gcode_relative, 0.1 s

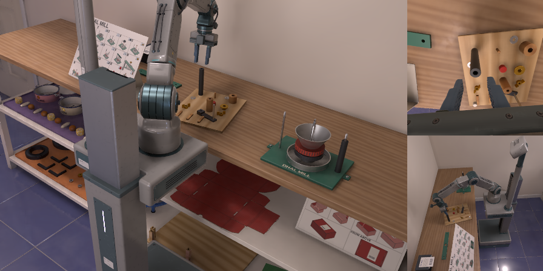R 580 214 178, -17 -4 -98, 22 -98 0, 40. Base. Camera -876 -844 929, 69 49 -53, 60 -80 4

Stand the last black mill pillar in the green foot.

G91 G1 X-0.1 Y-0.2 Z-4.6
